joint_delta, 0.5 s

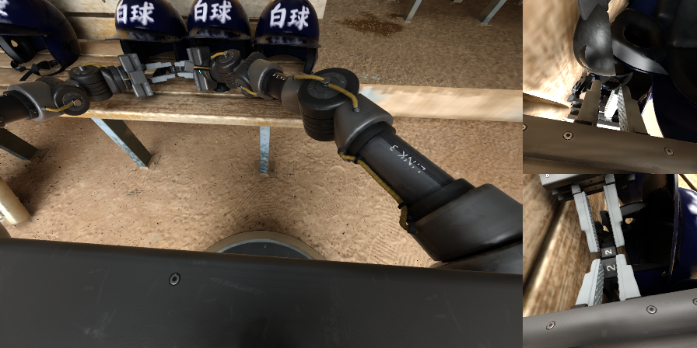R joints 85 -21 -111 31 3 16 -152, 703 305 51, 37 90 -24, 36 10 93, 18. L joints 88 61 -111 82 14 29 -162, 694 342 52, 63 -76 -15, 36 11 93, 22. Torso joints 145. Head 4 59. Camera 118 5 395, 51 3 -86, 7 -100 0

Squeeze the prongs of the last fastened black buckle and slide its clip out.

R466466509361522645487482 L501508499502500495499478
